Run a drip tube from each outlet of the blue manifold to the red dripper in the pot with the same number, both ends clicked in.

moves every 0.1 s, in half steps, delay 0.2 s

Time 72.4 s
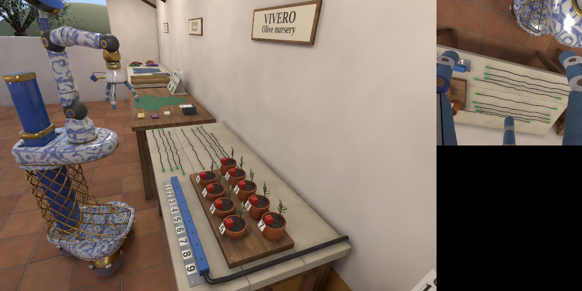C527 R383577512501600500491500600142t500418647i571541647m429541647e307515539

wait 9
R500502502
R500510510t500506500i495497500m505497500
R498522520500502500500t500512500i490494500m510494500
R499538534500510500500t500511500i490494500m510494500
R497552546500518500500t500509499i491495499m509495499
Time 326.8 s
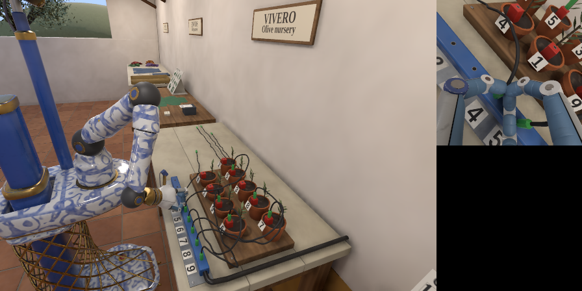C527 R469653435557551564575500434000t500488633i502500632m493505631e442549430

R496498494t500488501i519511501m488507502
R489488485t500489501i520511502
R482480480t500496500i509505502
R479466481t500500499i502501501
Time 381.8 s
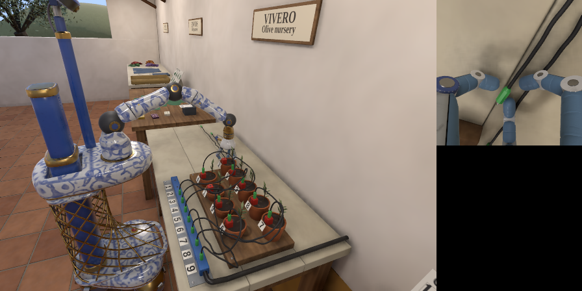C527 R515669537500600500597500526031t500477632i520511632m480512633e443570542

R498498499
hold
hold
hold
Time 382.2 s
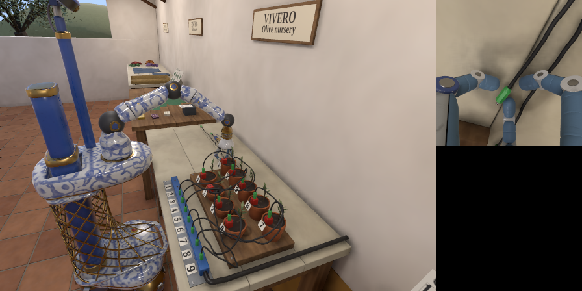C527 R514668537500600500597500523031t500477632i520511632m480512633e442569542

R505498498500502500500
R508498497500504500500
R505508498500504500500
R503518499
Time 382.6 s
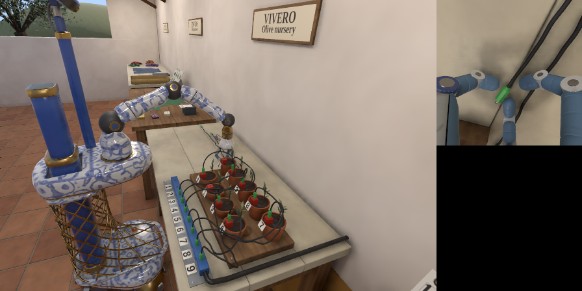C527 R515668536500600500598500522031t500477632i520511632m480512633e443570542

R500514500
Re500508506
Rt500504501i496499501m504498501
hold
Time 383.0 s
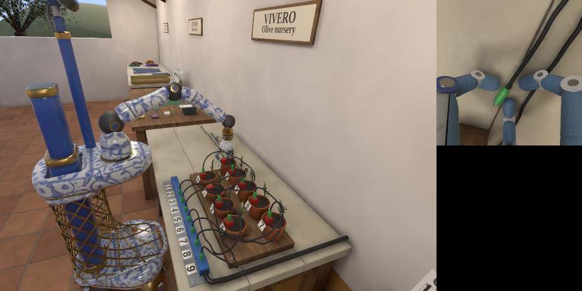C527 R516670536500600500598500521030t500477632i520511632m480511632e443571542

hold
Rt500503500i496498500m504498500
R500508500t500503500m504498500
Rt500503500i496498500m504498500
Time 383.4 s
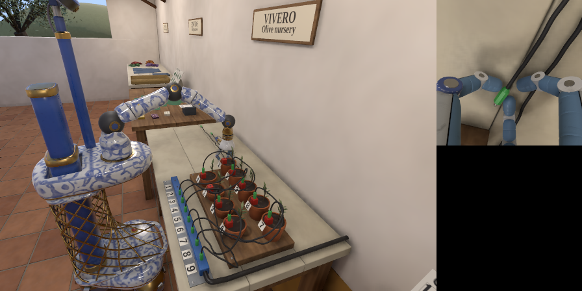C527 R516670536500600500598500521021t500481632i516510632m484509632e443571543

Rt500498501i497498501m499500501
Ri497498501
Ri497498501
Ri497498501
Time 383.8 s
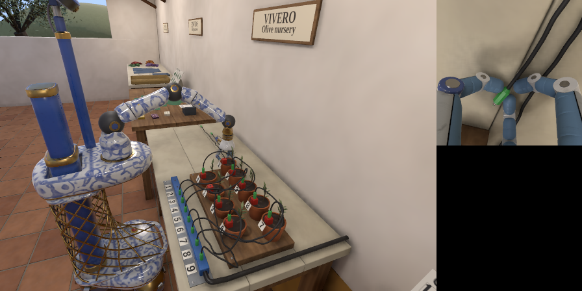C527 R516670537500600500598500521016t500482632i512507632m486508632e443571543

Ri497498501
Ri497498501
Ri497498501
Ri497498501
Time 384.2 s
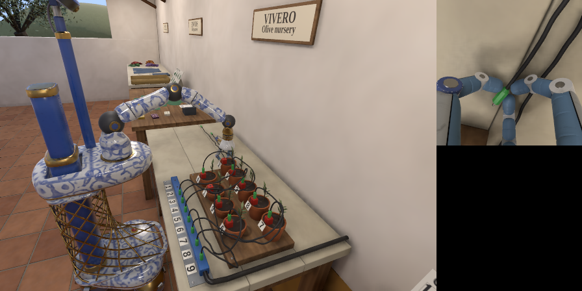C527 R516670537500600500598500521014t500482632i509505632m486508632e443571543

Ri496498501
hold
Ri497498501
Ri497498501
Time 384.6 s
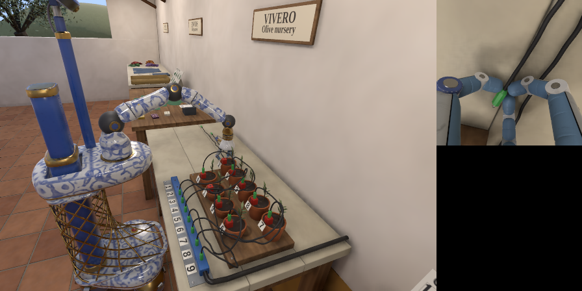C527 R516670537500600500598500521011t500482632i505503632m486508632e443571543

Ri497498501
Rt500502500i498499499m502499499
Rt500507497i493496494m508496495
Rt500512494i488493489m514493491
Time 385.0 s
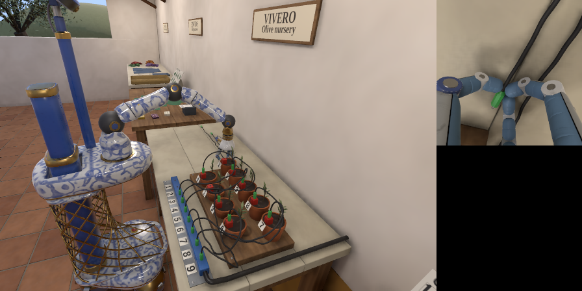C527 R516670537500600500598500521008t500482632i502501632m486508632e443571543

Rt500512493i487492487m514492490
Rt500511494i487492488
Rt500511494i486492488
hold
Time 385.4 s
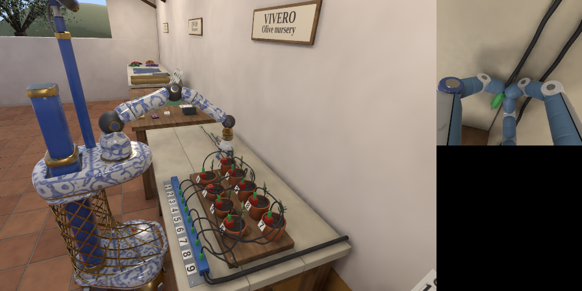C527 R515670537500600500598500521003t500485631i501501630m491505629e443572543

hold
R500488500
R501466498t500511494
R495438496t500510495i488492490m510494493
R488420491500502500500t500508496i490493492m508495495
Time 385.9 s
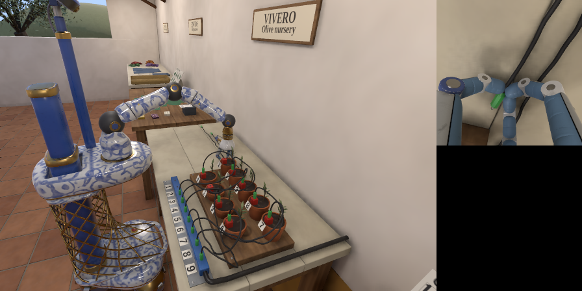C527 R516667536500600500598500521003t500485631i501502631m491506630e442569542

R466428476500510500500t500509495i489493491m508494494
R442444456500520500500t500510494i487491489m510493492
R418460441502534501500t500512493i486491487m512492491e446430501
R405476429506548500500i485490486m513492490
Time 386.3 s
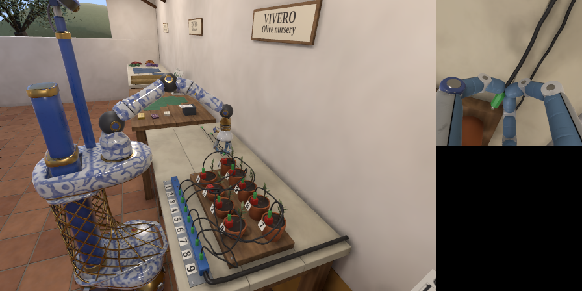C527 R508652531500600500599499513003t500485632i501502632m491506631e434555541

R398484424520556499500t500512492
R395486421536558495500
R399486418549558489500e459414390
R406486417554556482500e465432379
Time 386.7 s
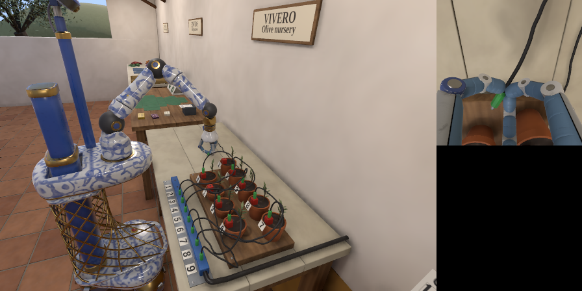C527 R486648516506599516596498473002t500486632i501502632m491506631e423537531

R430490404552554475500e486460385
R454494392548552471500t500512492e516492397
R470498383540550468500t500511493i486491488m511493491e544518403
R476500379535548464500t500509495i488492491m509494494e560538399
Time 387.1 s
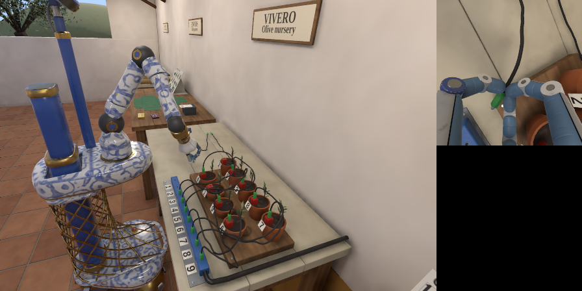C527 R471645496536582544577500436002t500486632i501502632m491506631e420527506

R483502384529542464500e564556394
R488506397523532468500t500511493i487491488m510493491
R486508424515520478500t500512492i485491486m512492490
R486510447507510488500t500514491i484490484m514492488
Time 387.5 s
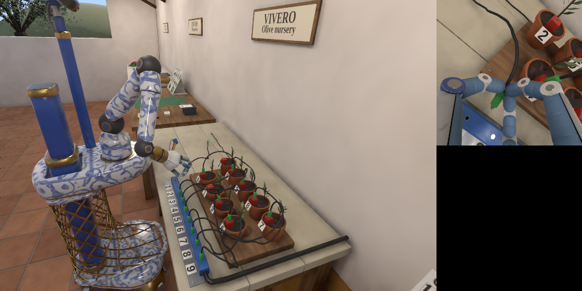C527 R467644471569558544553500415003t500485633i501502633m491506632e432538483

R491512467502504494500t500510494i487492489m510494493
R499514476501502498500i488492489m509494493
R501508487
R500502496
